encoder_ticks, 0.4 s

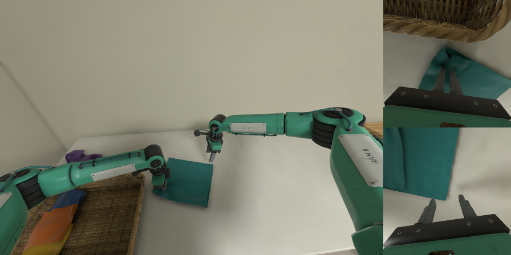R joints 93 32 -112 87 -82 65 -41, 650 -152 80, 1 11 -99, 100 6 1, 54. L joints 68 33 -87 106 71 -82 -19, 522 91 30, 0 -7 -100, 100 -4 0, 12. Torso joints 640. Base. Head -5 36. Camera 143 -8 646, 80 -7 -59, -9 -100 0
3110,2408,779,3032,1112,2788,1579,54,2824,2427,1055,3253,2855,1116,1828,12,640,0,0,2048,1991,2458

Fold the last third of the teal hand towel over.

3110,2408,779,3033,1112,2788,1579,54,2829,2429,1060,3242,2863,1114,1814,12,640,0,0,2048,1992,2458
